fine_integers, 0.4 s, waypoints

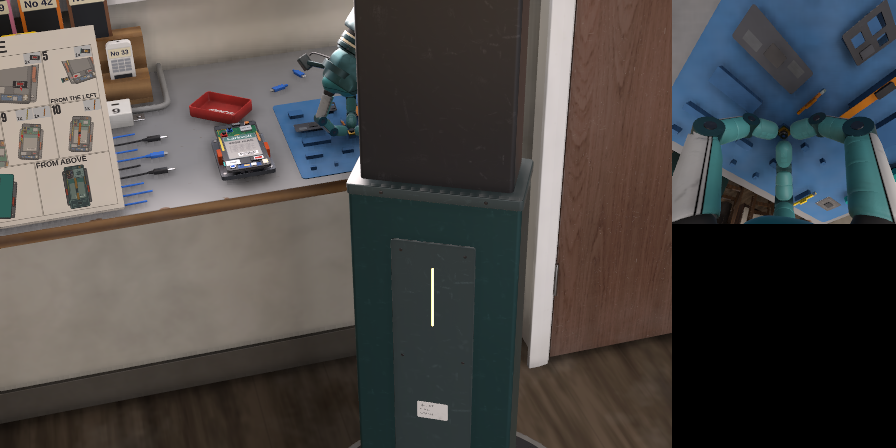R 300 241 8, 0 0 -100, 69 -72 0, 17, tips 0 -16 136, 14 8 136, -14 8 137. Base. Camera -1395 -237 979, 80 24 -55, 26 -96 -5
30014,24059,815,-29155,-11674,46,1660,0,-1637,13633,1448,836,13609,-1448,836,13650,0,0,0

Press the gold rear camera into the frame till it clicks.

29988,24044,641,-29149,-11670,35,918,0,-1137,13633,1048,636,13609,-1048,536,13650,5,-1,-3
